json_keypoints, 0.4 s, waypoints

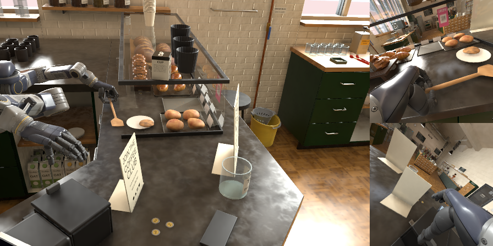R 457 -471 202, 36 -12 -93, 88 -29 38, 96, tips 15 -12 123, 21 106 124, 4 106 125, -13 107 122, -28 104 102. L 547 264 21, 24 -37 -90, -96 -20 -17, 1, tips 19 -34 107, 19 -56 108, 7 -45 62, -10 -43 55, -22 -42 50. Camera 645 -1258 750, 17 86 -49, 98 -17 5
{"right": {"points": [414.2, -457.0, 312.7, 406.2, -454.2, 179.7, 508.3, -487.5, 223.4], "thumb": [15.0, -12.0, 123.1], "index": [21.1, 105.6, 124.2], "middle": [3.9, 106.3, 125.3], "ring": [-12.5, 106.7, 121.6], "little": [-28.1, 104.4, 102.2]}, "left": {"points": [518.9, 308.6, 128.9, 537.1, 262.3, 19.2, 557.5, 266.4, 22.9], "thumb": [18.5, -34.3, 107.1], "index": [19.4, -55.9, 108.2], "middle": [6.6, -45.0, 62.1], "ring": [-9.9, -43.2, 55.4], "little": [-22.1, -41.7, 50.4]}}

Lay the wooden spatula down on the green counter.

{"right": {"points": [414.1, -457.1, 312.8, 406.1, -454.0, 179.8, 508.2, -487.4, 223.5]}, "left": {"points": [514.8, 315.7, 117.6, 535.1, 262.7, 11.4, 554.5, 265.3, 15.7], "thumb": [19.5, -42.5, 103.1], "index": [20.5, -47.8, 103.1], "middle": [6.6, -45.0, 62.6], "ring": [-10.0, -43.3, 55.5], "little": [-21.7, -41.7, 50.5]}}
